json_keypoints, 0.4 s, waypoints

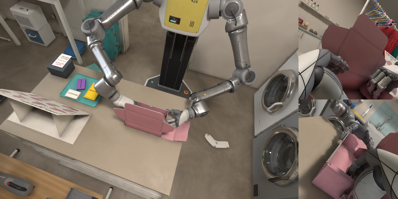R 660 -118 40, 7 13 -99, -1 99 13, 29, tips 15 29 133, 25 74 135, 6 74 135, -11 72 131. L 631 56 66, 9 -95 -29, -95 0 -32, 99, tips 9 6 134, 25 -108 135, 8 -110 135, -6 -112 129. Base. Camera 1080 91 896, -53 -14 -84, -32 94 5
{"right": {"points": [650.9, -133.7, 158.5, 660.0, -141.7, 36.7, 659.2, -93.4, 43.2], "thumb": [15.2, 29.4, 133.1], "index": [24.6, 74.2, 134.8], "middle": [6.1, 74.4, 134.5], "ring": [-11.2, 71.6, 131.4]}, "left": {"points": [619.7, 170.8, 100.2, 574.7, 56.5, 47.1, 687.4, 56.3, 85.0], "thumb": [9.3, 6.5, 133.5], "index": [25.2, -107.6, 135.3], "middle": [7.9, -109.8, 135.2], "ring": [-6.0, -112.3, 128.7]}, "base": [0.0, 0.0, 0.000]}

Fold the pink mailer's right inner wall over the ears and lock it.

{"right": {"points": [655.7, -138.1, 153.6, 664.1, -145.5, 32.8, 663.5, -109.1, 36.0], "thumb": [14.8, 37.7, 131.5], "index": [24.7, 67.7, 133.6], "middle": [6.1, 70.6, 134.0], "ring": [-11.1, 68.0, 130.4]}, "left": {"points": [620.6, 170.2, 93.9, 574.7, 55.6, 43.3, 686.2, 55.3, 76.8], "thumb": [9.4, 3.8, 134.2], "index": [25.3, -107.8, 135.3], "middle": [6.9, -109.8, 135.2], "ring": [-11.8, -104.9, 131.2]}, "base": [0.0, -0.2, 0.000]}
